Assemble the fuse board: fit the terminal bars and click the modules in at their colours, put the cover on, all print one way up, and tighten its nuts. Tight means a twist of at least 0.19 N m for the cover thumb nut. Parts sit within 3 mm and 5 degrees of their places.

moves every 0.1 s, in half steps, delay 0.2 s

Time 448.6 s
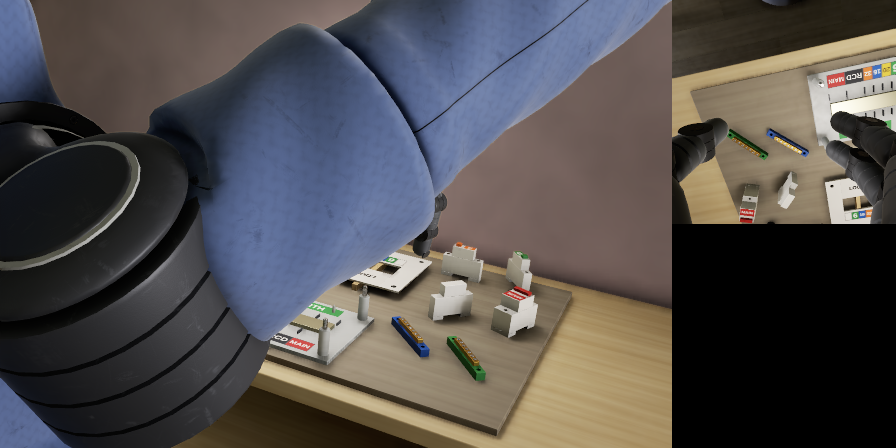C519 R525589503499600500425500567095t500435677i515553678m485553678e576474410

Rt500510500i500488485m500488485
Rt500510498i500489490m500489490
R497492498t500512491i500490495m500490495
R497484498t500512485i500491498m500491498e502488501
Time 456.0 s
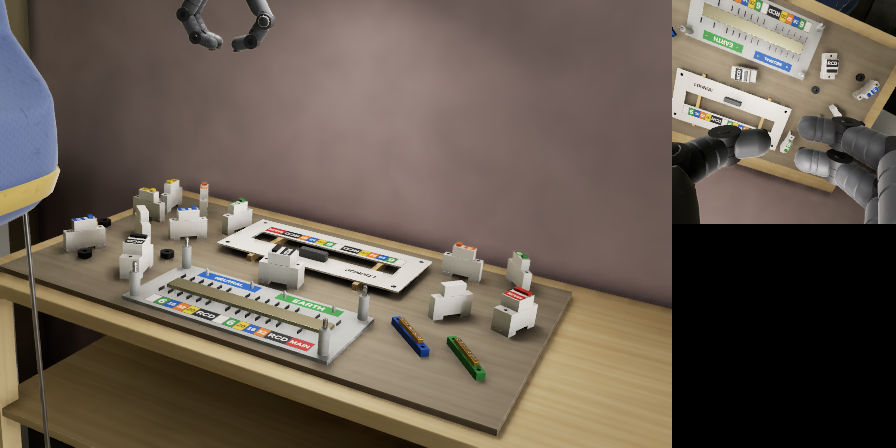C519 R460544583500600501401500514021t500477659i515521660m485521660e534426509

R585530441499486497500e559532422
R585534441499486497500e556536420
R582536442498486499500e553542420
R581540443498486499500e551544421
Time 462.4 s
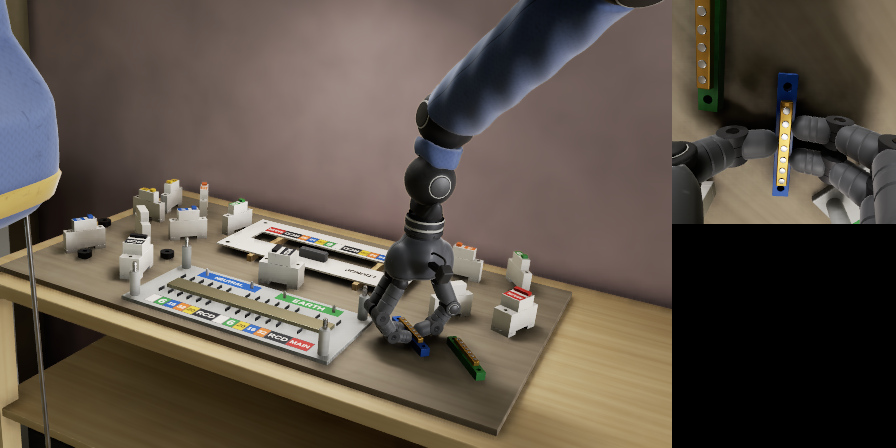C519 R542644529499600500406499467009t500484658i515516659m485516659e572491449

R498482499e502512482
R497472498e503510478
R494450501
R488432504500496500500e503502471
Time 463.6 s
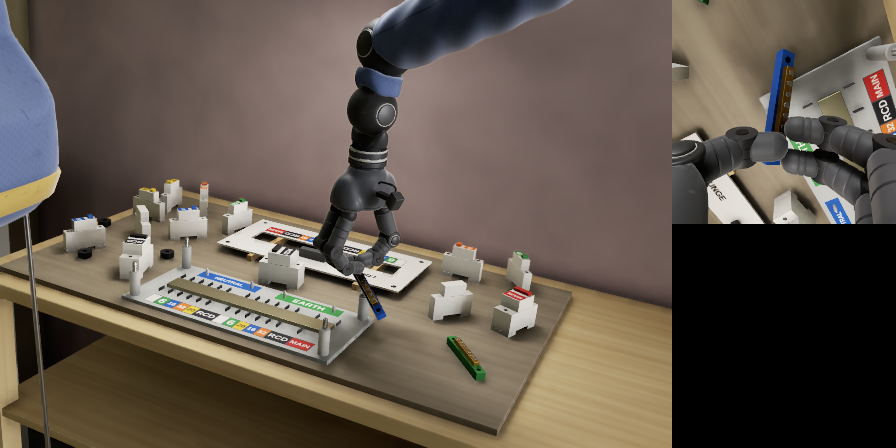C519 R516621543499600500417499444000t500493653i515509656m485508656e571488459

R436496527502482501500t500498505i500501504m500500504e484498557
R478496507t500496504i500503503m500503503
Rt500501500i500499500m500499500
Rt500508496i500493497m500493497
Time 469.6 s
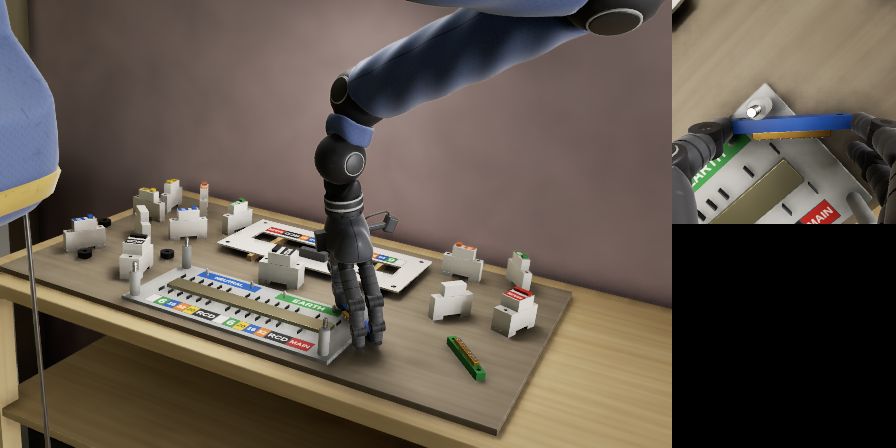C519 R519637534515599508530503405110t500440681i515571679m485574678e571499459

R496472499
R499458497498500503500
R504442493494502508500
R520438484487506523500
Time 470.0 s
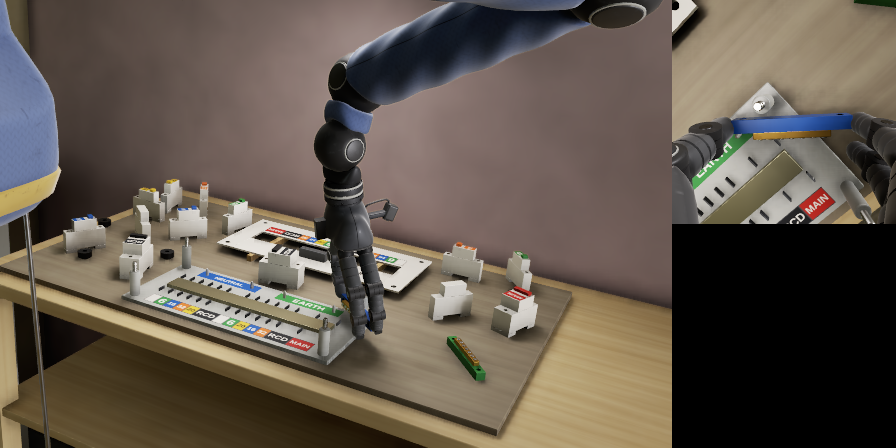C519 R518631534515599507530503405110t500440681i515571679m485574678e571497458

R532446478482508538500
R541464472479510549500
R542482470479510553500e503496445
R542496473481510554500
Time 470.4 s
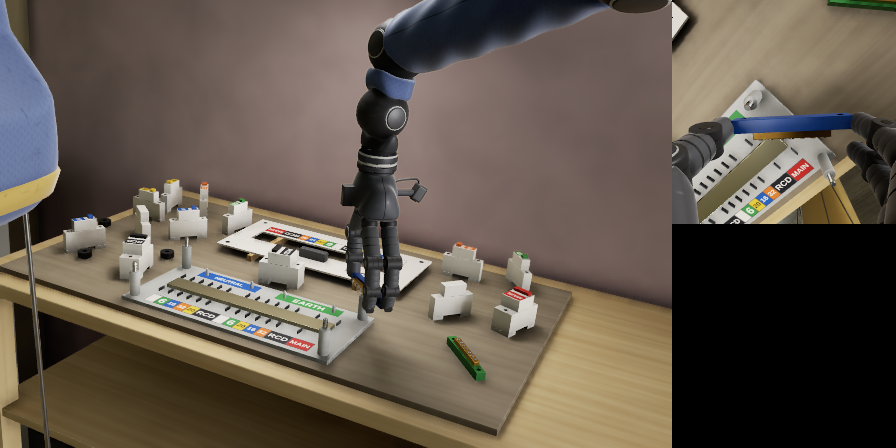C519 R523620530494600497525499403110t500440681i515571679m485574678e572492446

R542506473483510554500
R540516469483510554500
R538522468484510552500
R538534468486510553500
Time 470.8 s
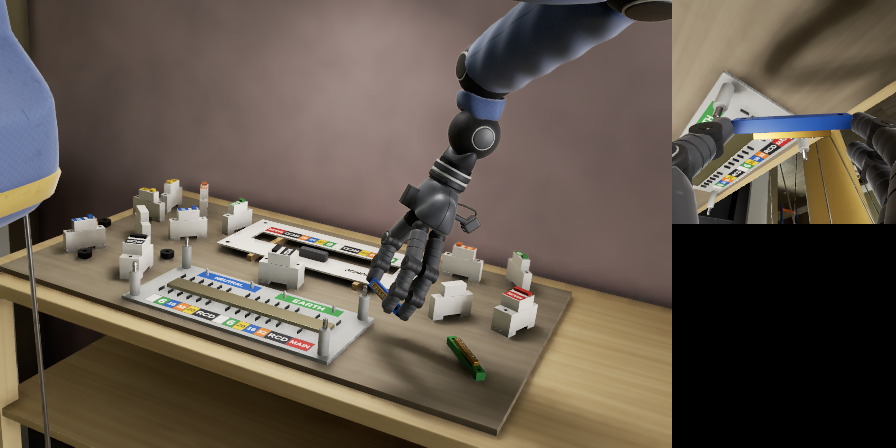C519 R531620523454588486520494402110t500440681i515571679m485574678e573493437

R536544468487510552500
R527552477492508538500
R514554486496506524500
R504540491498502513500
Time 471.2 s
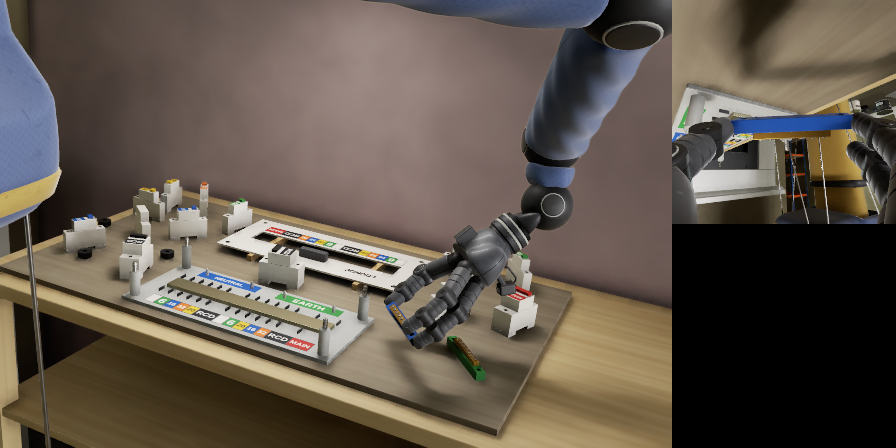C519 R540628517423562483515491401110t500440681i515571679m485574678e572501448

R497524493
hold
R497500498499500497500
hold
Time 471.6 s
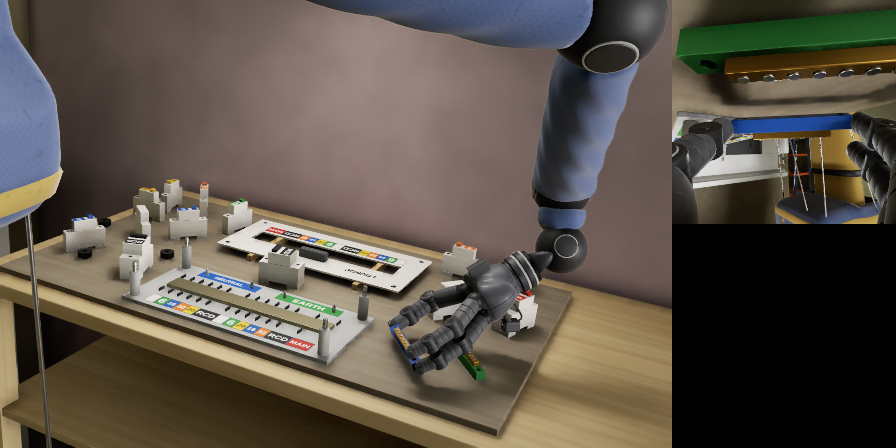C519 R541636515418554484514492401110t500440681i515571679m485574678e570508457

hold
R496498499
R496502499e497500519
R496506499
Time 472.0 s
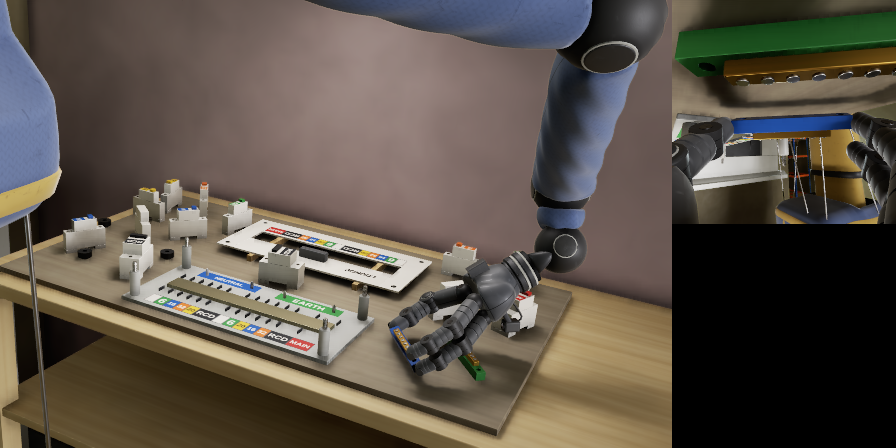C519 R541636515418555484514491401110t500440681i515571679m485574678e570509457

R496506499
R497506498
R499506497
R501506498
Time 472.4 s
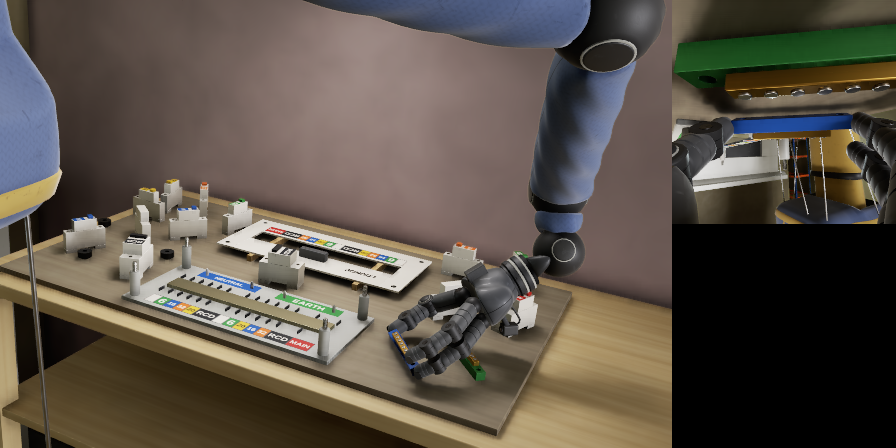C519 R541638516418555484514491401110t500440681i515571679m485574678e570509459

R500506500
R497496498
Rt500508500
hold
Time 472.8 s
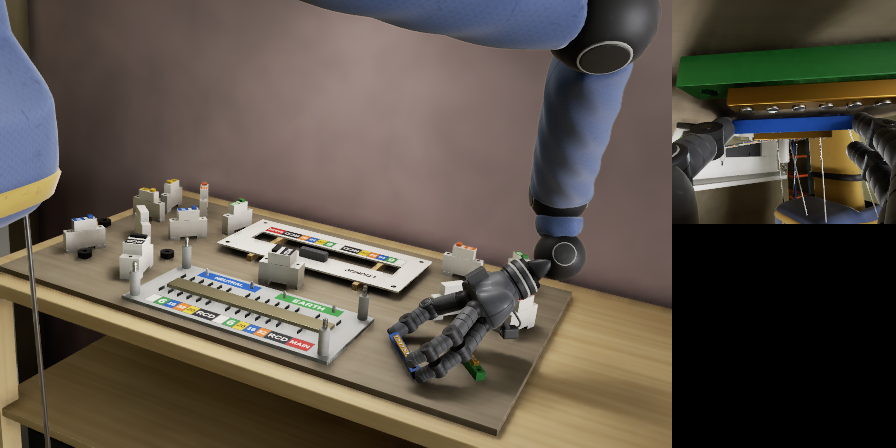C519 R541639516418555484514492401109t500441681i515572679m485574678e570509460

Rt500509500i500483502
hold
hold
R494498498t500506500i500490501
Rt500501500i500498500
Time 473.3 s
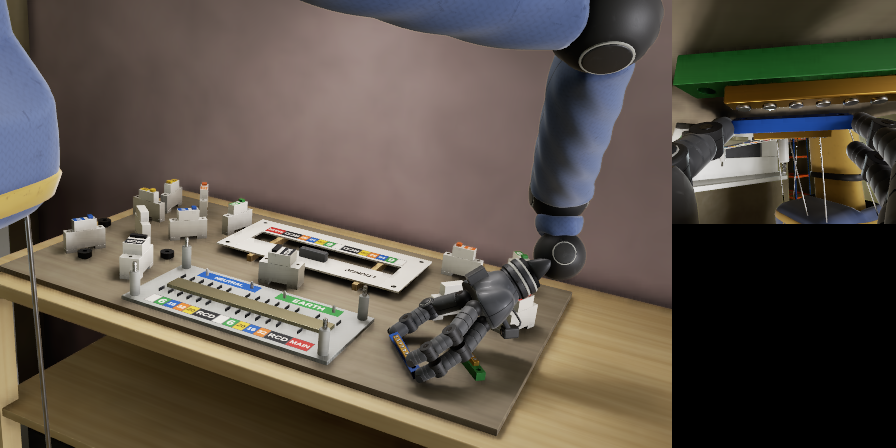C519 R541639515418555484514492401110t500441681i515572679m485574678e570509459

Rt500499500i500501500m500501500
Rt500497500i500502500m500503500
Rt500496500i500503500m500504500
Rm500501500
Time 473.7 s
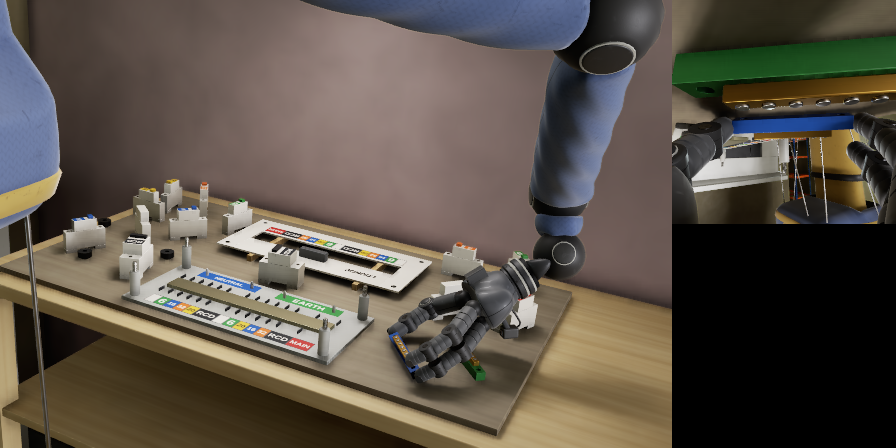C519 R541639515418555484514492401112t500440681i515574678m485575678e570509459

Rm500498500
Rt500496500i500499500
R496496499i500498500
R496494499
R498486499
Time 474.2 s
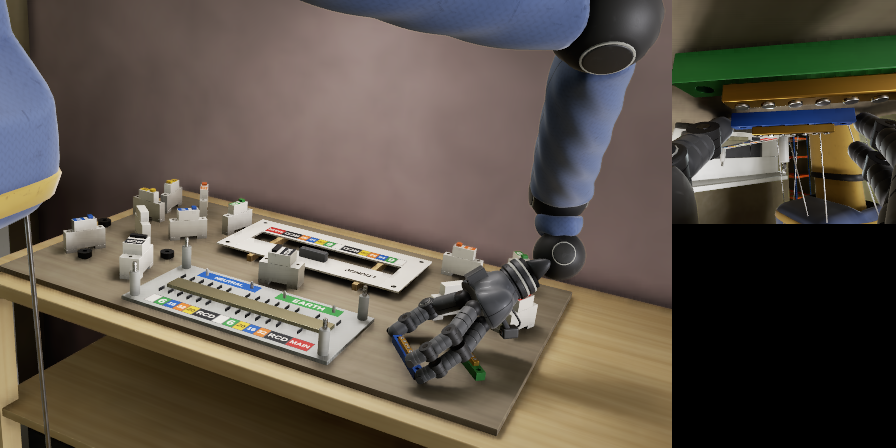C519 R541639515418555484514492401114t500439681i515576678m485575678e570509459

R498470499t500501500
R497464498t500495499
R496476499t500491498i500501500
Rt500490497
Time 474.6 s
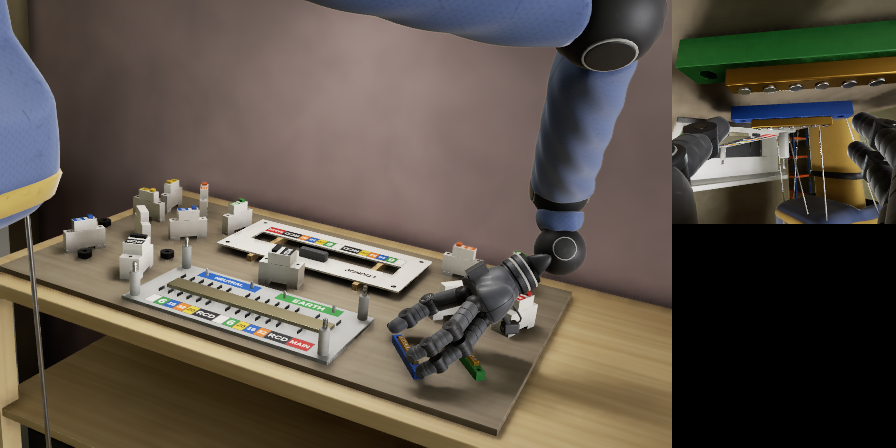C519 R541636515418555484514491401117t500435681i515574678m485575678e571508458

Rt500493497
R497498498t500496498
hold
Rm500501500
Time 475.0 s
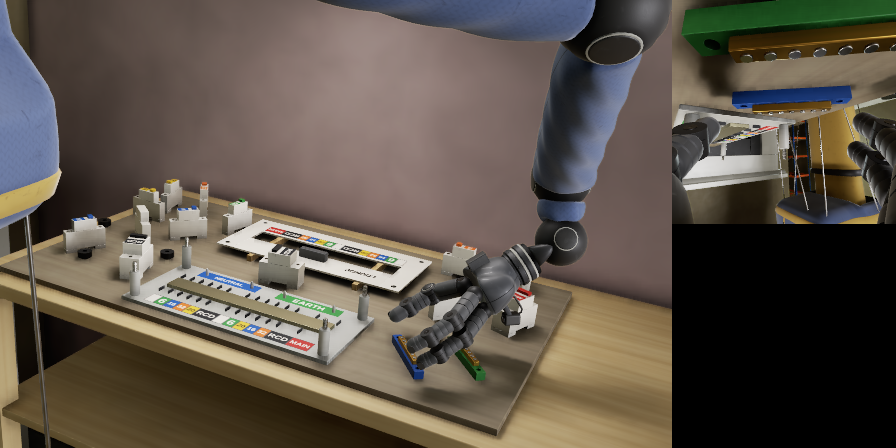C519 R541634516418555484514491401126t500426678i515575678m485575678e571506457

Rt500499500
R495496497
hold
hold
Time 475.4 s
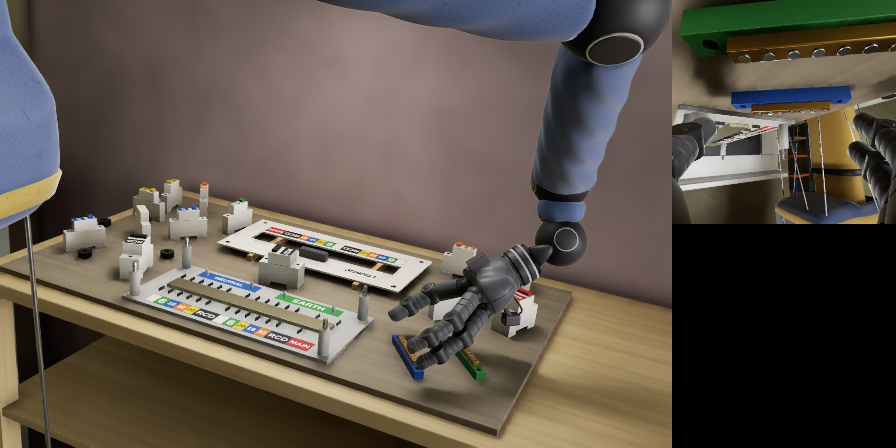C519 R541633515418555484514491401129t500424677i515575678m485576678e571506456

R498496499501502498500t500503500i500498500m500498500
R497496498501506496500t500511500i500490500m500490500
R496496495500510493500t500512500i500489500m500489500
R496496495501514491500i500489500m500489500
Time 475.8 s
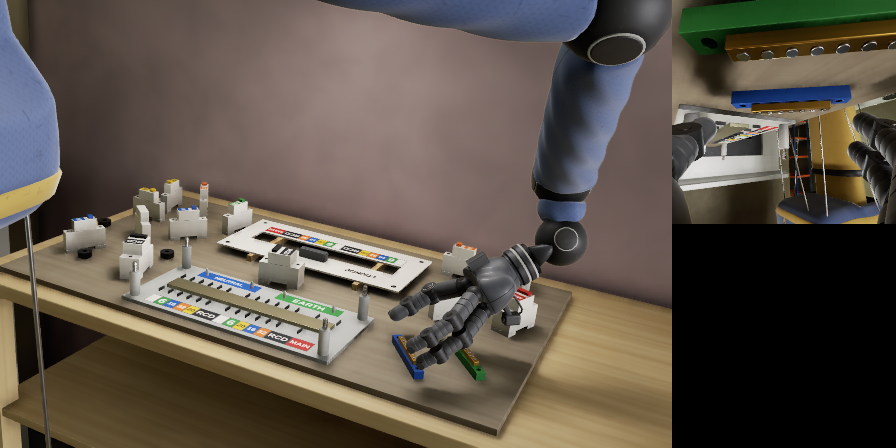C519 R541633515418556485513492401127t500425677i515574678m485575678e571506455

R497496493502520487500t500505500i500489500m500489500
R496494495502526482500t500503500i500489500m500488500
R496492495502530479500t500505500i500489500m500488500
R496494495500532478500t500507500i500488499m500488500
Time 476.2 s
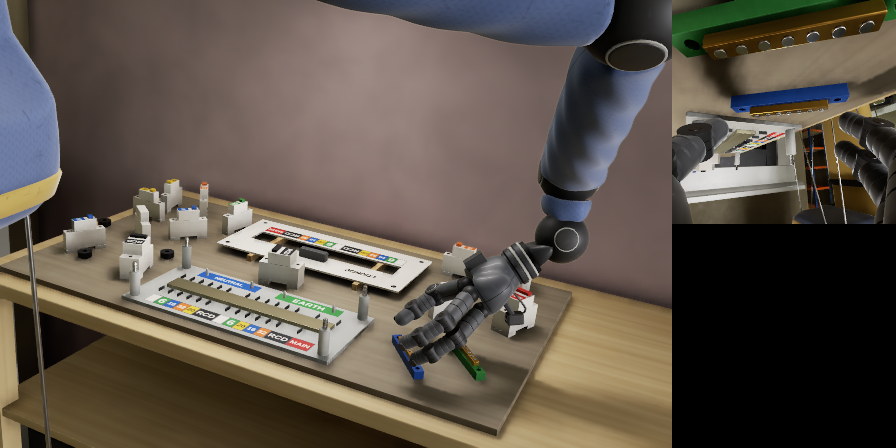C519 R541634515422562495500491400101t500436677i515559678m485560678e572505441

R496494495498532477500t500509500i500488494m500488494
R495494497496534478500t500509499i500488488m500488488
R495494497496534478500t500508499i500488483m500487483
R496494495496532478500t500510494i500489488m500489488
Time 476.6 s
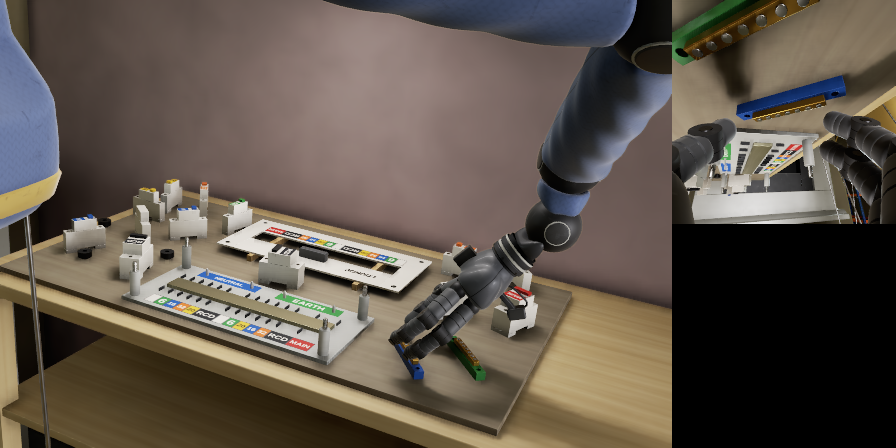C519 R540633514434574510475491403077t500444677i515544675m485544675e571503419

R495494497494532479500t500512488i500490493m500490493
R493496496492532480500t500513484i500490498m500490498
R493496496492532480500t500512488i500495500m500494500
R495494497491530482500t500509493i500495500m500495500
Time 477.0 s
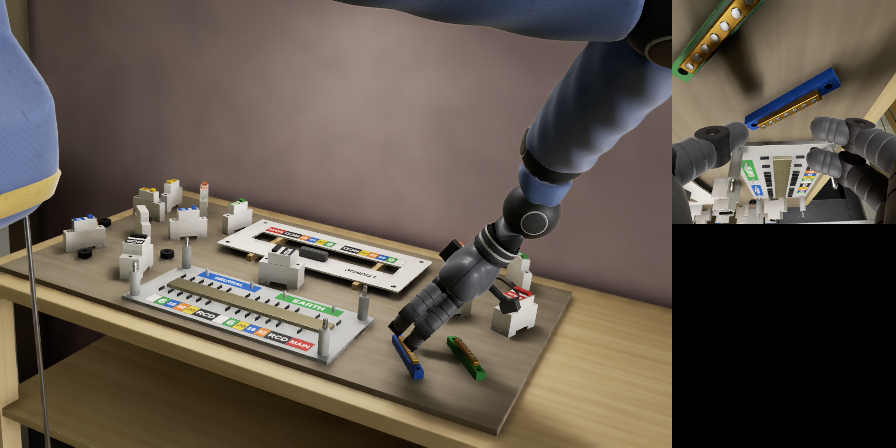C519 R540633514448583520454492412052t500456671i515531660m485531661e569500405

R495494497489530481500t500506498i500495500m500496500
R494496498486532481500t500505500i500496500m500496500
R494496498485532483500t500505500
R494496498485530483500i500501500m500500499
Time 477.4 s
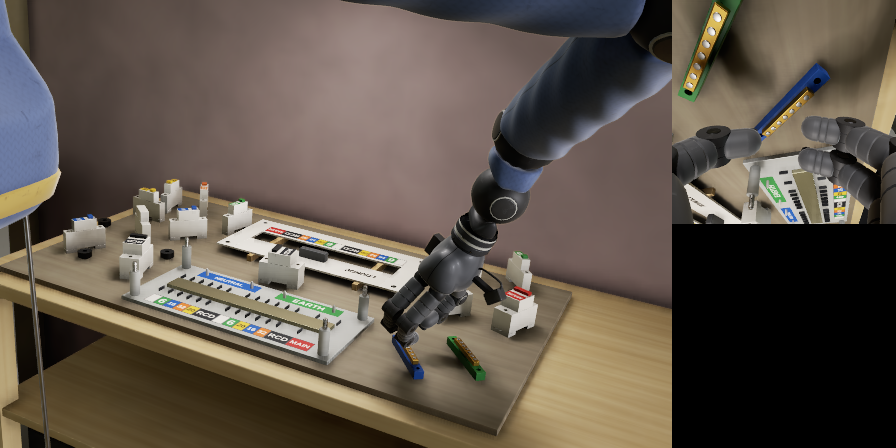C519 R540633513469592523431494428030t500470658i515523660m485523660e567499399

R494496498484530484500t500504499i500498499m500498499
R494496498483532486500t500503500i500499500m500499500
R494496498483532486500t500502499i500497499m500498499
R496498499482530488500t500506497i500494498m500495498e512502554
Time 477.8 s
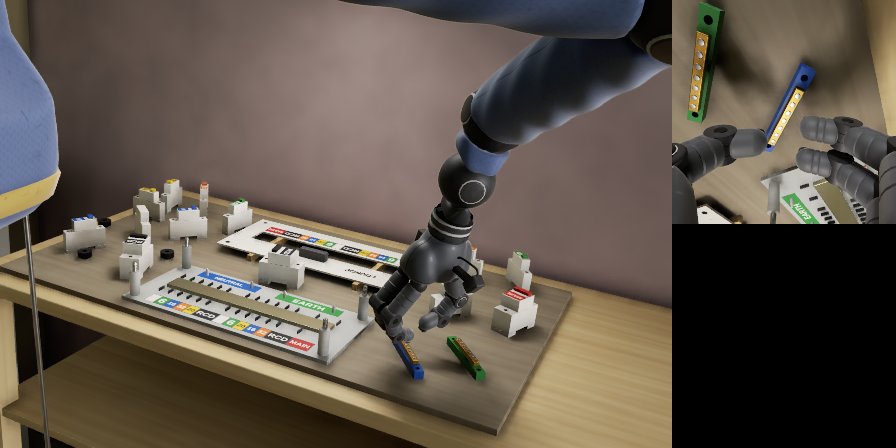C519 R540633513485597517415496448024t500475658i515521660m485521659e568499402

R494502501482528488500t500501501i500501501m500501501
R496504502482526491500i500502501m500502501
R496510499486520493500
R496512499489514495500
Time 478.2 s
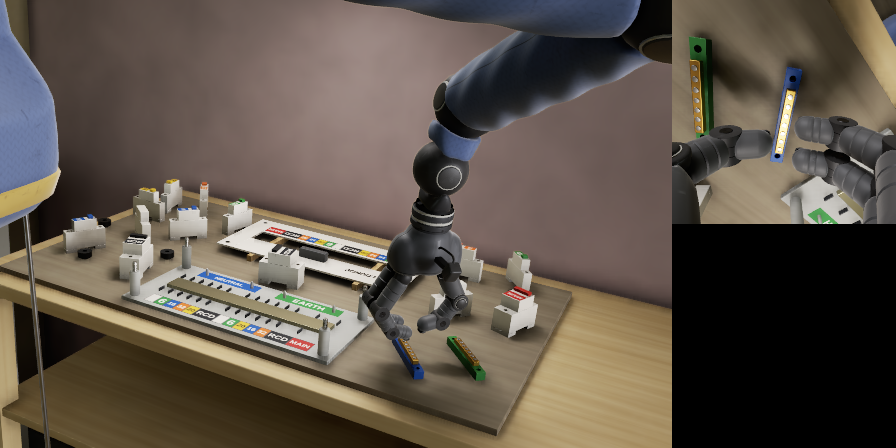C519 R540634513496600506405499469018t500478658i515519659m485519659e570500413

R497512498494508498500
R497508498
hold
hold
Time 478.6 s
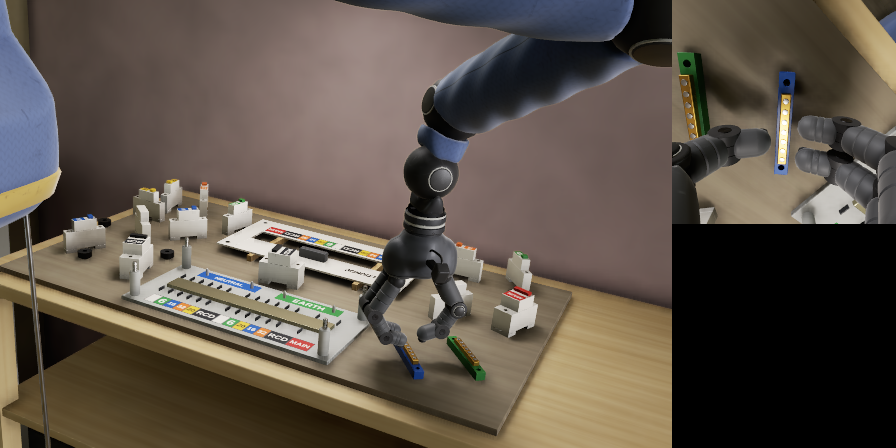C519 R540637513499600500402499478021t500477659i515521660m485521660e571502421

hold
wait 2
R499498502
hold
hold
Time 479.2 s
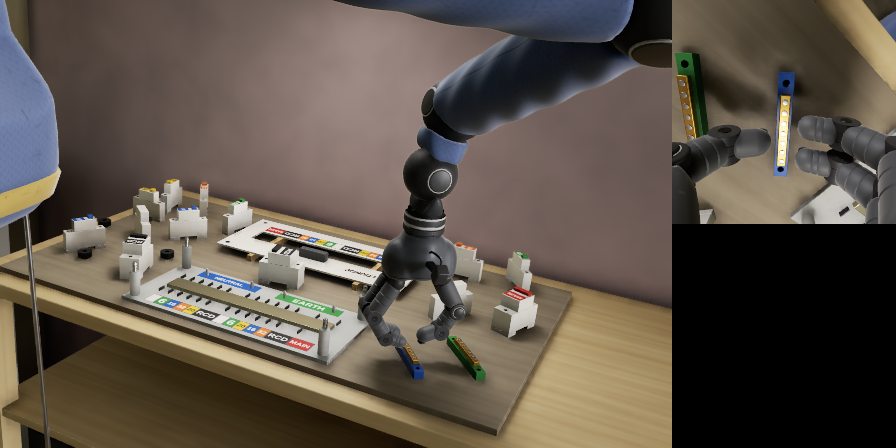C519 R540637513499600500402499478021t500477659i515521660m485521660e571502422

hold
R497504501
R497512501
R496518499
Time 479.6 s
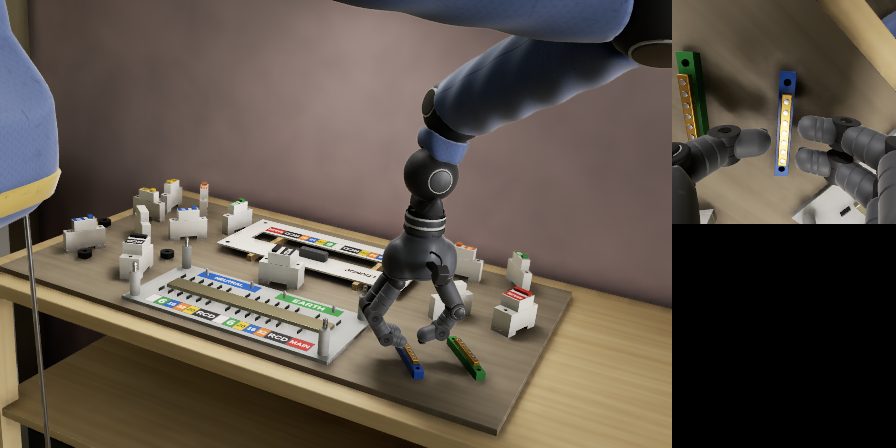C519 R540637513499600500402499478021t500477659i515521660m485521660e571502422

R497520498
R498520496499500497500
R498514499
R497506501
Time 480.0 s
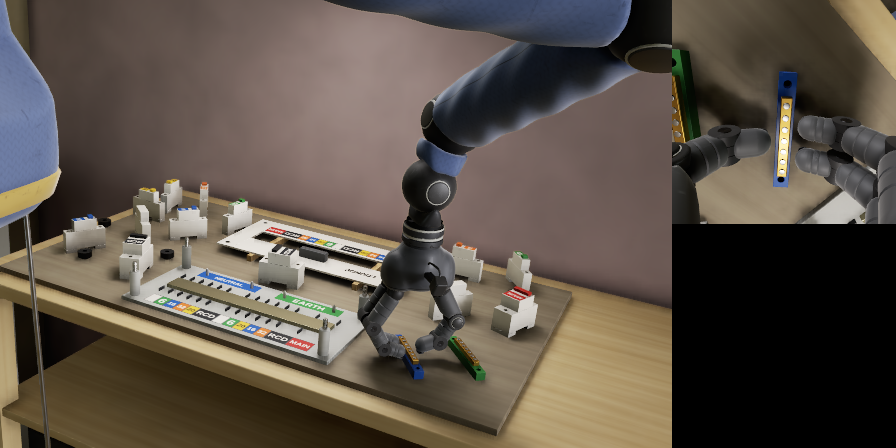C519 R540642513499600500402499478021t500477659i515521660m485521660e572503424

hold
hold
hold
Rt500506499i500495500m500495500
hold
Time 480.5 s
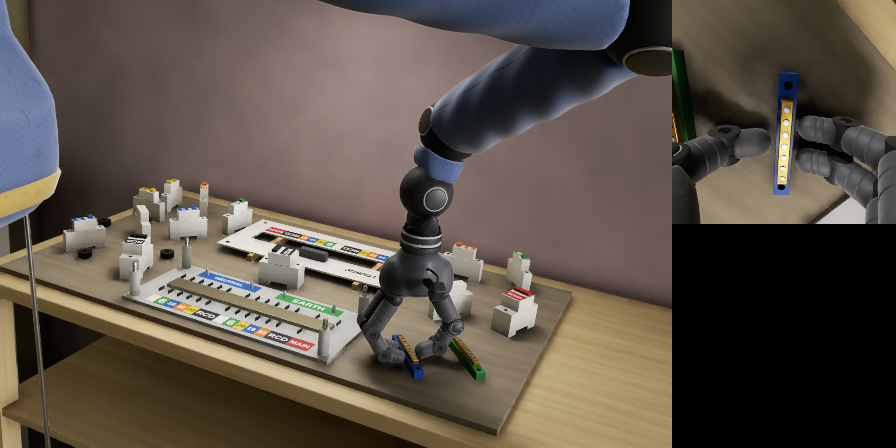C519 R540644513500600500402500478021t500477659i515521660m485521660e572504425

Rt500505500i500495500m500495500
Rt500500501i500495500m500495500
Rt500500499i500499499m500499499
Rt500505496i500496497m500496497
Rt500510494i500493496m500493496
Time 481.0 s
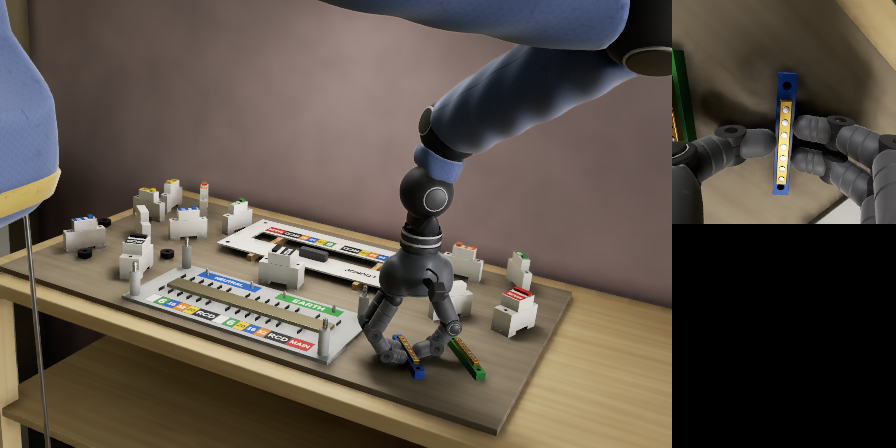C519 R540644513500600500402500478012t500482659i515516660m485516660e572504425

Rt500511494i500492496m500492496
Ri500491497m500491497
Rt500510495i500491496
Rm500491496
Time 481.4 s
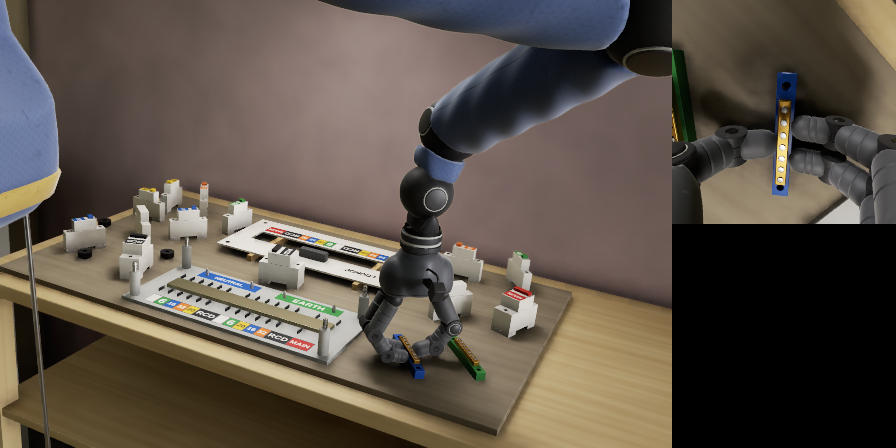C519 R540644513500600500402500478009t500483657i515515659m485515659e572504425

hold
hold
R498496499
R498490499
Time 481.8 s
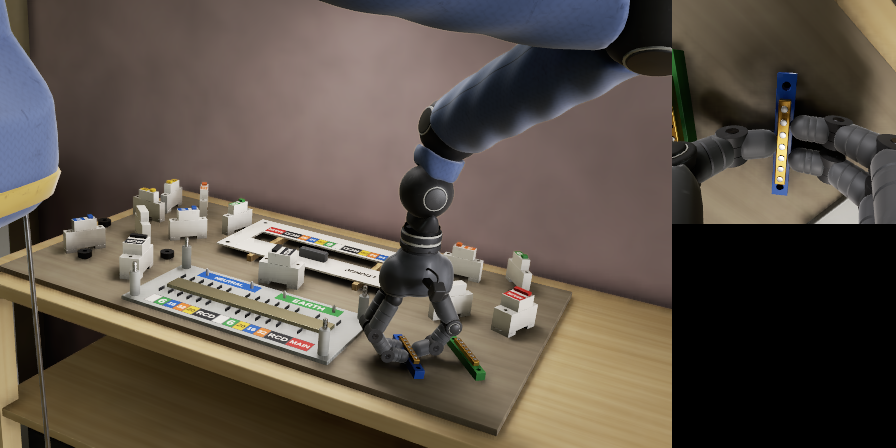C519 R540644513500600500402500478009t500483657i515515660m485515660e572504425

R497482501
R494472501
R484454509500496500500t500512494i500491496m500491496
R469438521500490500500
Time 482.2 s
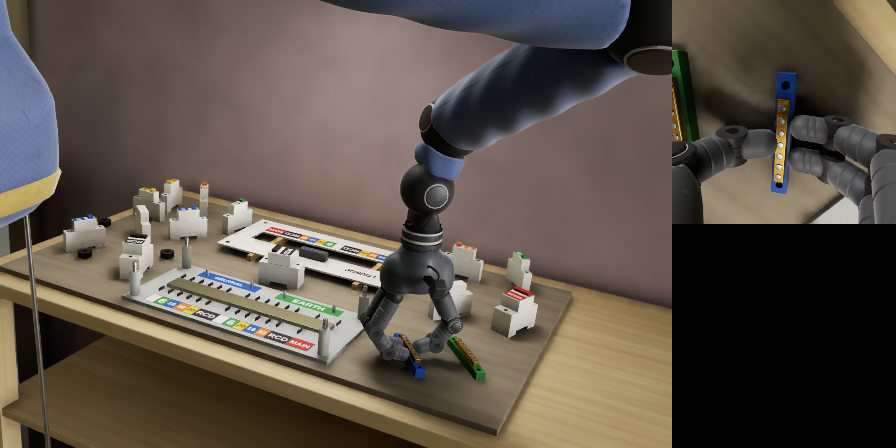C519 R540642513500600500402500478008t500483658i515514659m485514659e572504424

R447436537500484500500e504484537
R428444550500478500500
R417456563497472501500
R412470564497470501500t500513492i500491496
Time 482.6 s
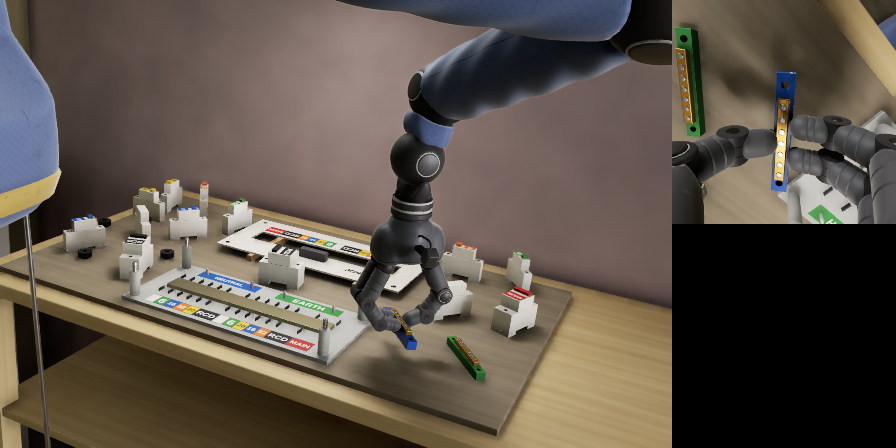C519 R533631518500600500404500471008t500483659i515514660m485514660e572501427

R409484564500470500500
R407492563500470500500e491506607
R408494562500470500500e484502614
R406496565500470500500e478508615
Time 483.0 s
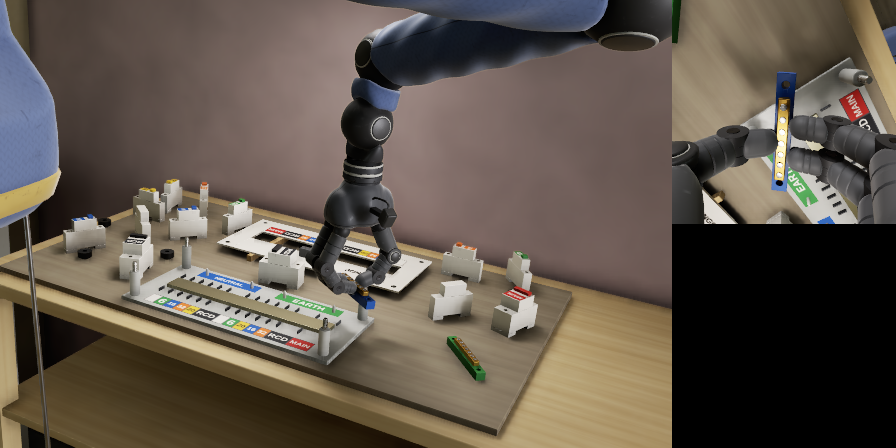C519 R515624532500600500413500451008t500484659i515514660m485514660e572502449

R406498565500470500500e474504615
R408496566502470501500e463484620
R409496564500470500500e461482616
R409500564500470500500e454496611
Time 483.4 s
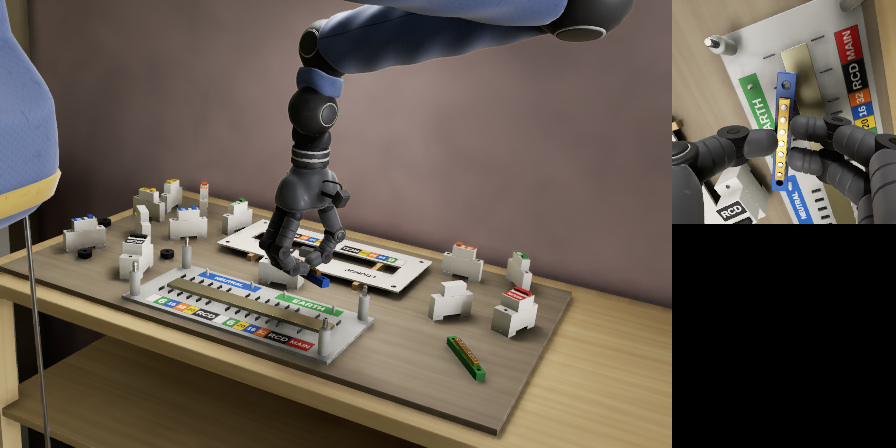C519 R495624546501600500427500432008t500484659i515514660m485514660e567502477

R410514563500470500500e450516604
R417522560502472501500e449522591
R431538545502478501500e455530571
R453546531502484501500e466534547
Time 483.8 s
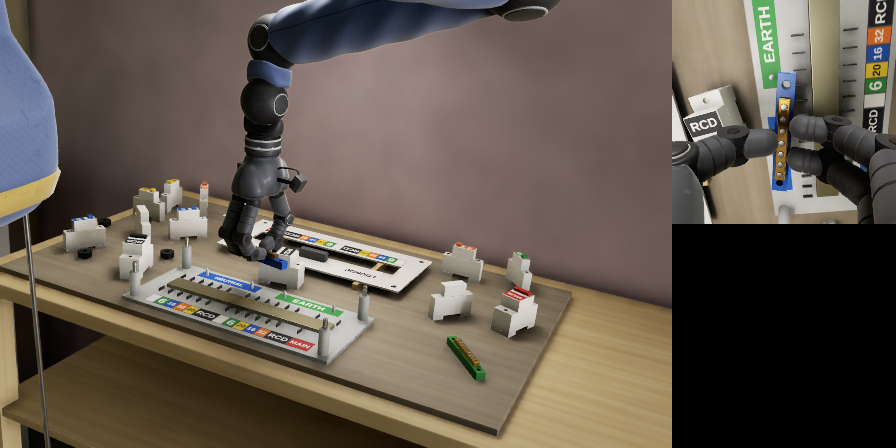C519 R478625559501600499442500418008t500484659i515514660m485514660e556501504

R474540514
R491526503502498501500
hold
R499500497
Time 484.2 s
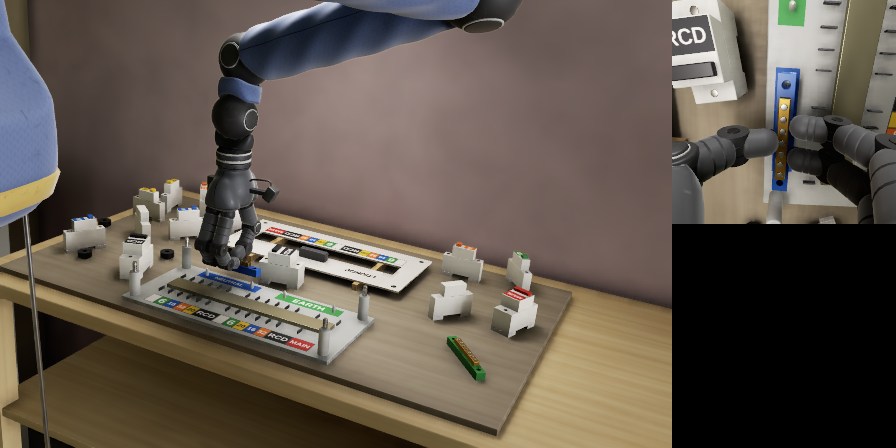C519 R465635569501600499455500410008t500484659i515514660m485514660e548507517

hold
Rt500513491
hold
R497498498499500497500
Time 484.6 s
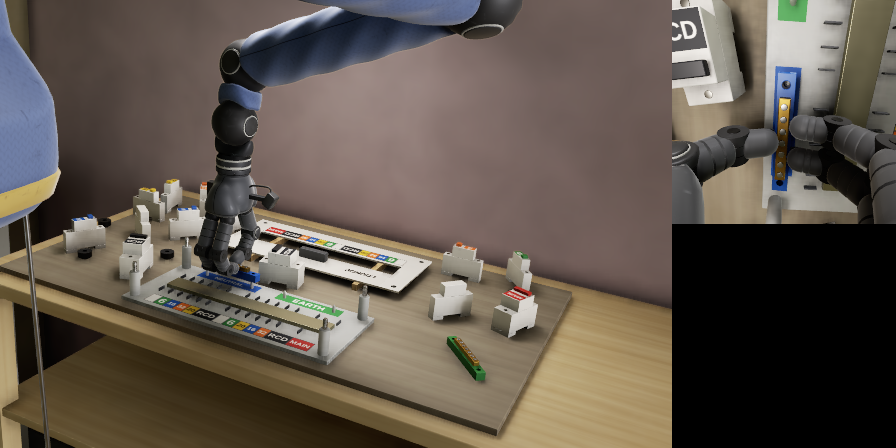C519 R464637569500600500456500410008t500484659i515514660m485514660e548508516

R497498498499500494500
R497502498499500494500
R497504498
R497508498
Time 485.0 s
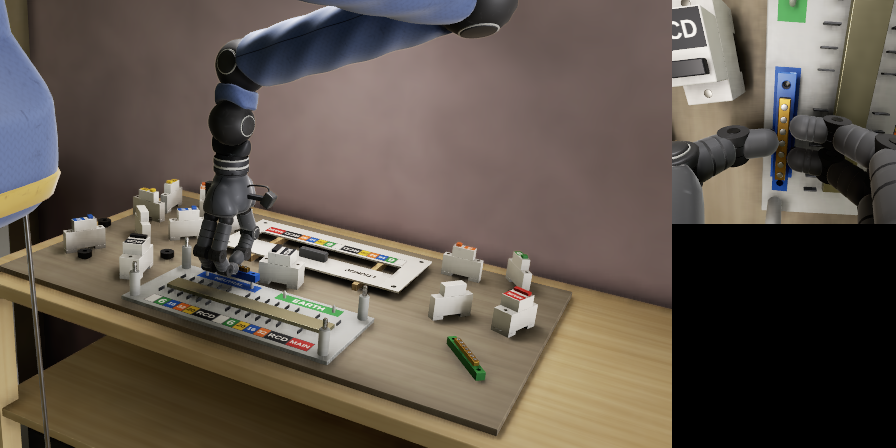C519 R464637569502600499456501410008t500484659i515514660m485514660e547508518

R498510499
R498512499
R498512499
R498508499
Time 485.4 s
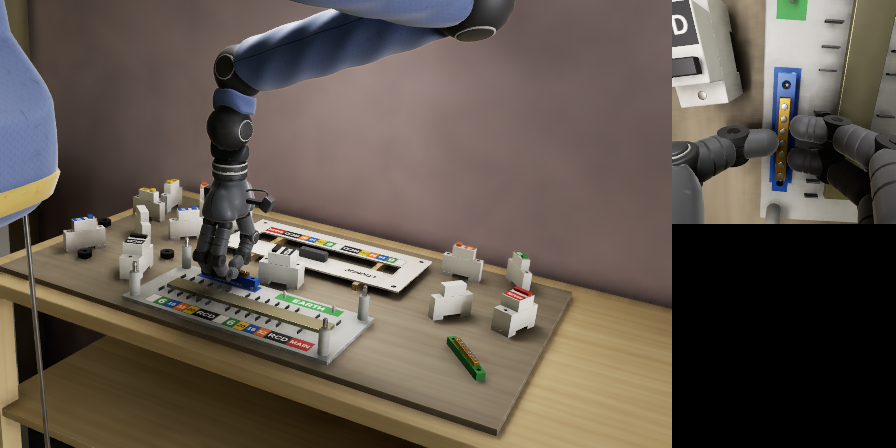C519 R464639568503600499456501410008t500484659i515514660m485514660e546510519

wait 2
R498498499t500507496i500495498m500495498
R498494499t500500499i500499500m500499500
Rt500498500i500502500m500502500
Rt500497500i500503500m500503500
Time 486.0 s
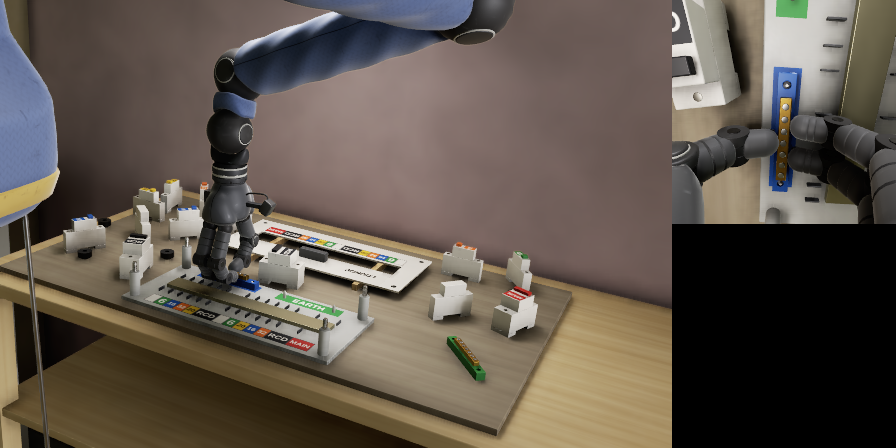C519 R464641568503600499456501410008t500484659i515514660m485514660e546511519

Rt500496500i500505500m500505500
Rt500494500i500506500m500506500
Rt500496500m500504500
R496494499
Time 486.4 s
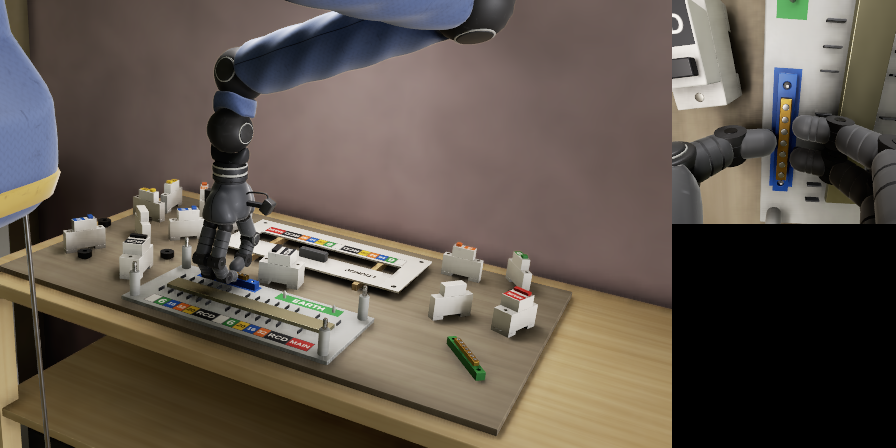C519 R465640568503600499456501410013t500481659i515517661m485517660e546510519

R496484499
R498472499
R503454495
R518440488500504500500e521458476
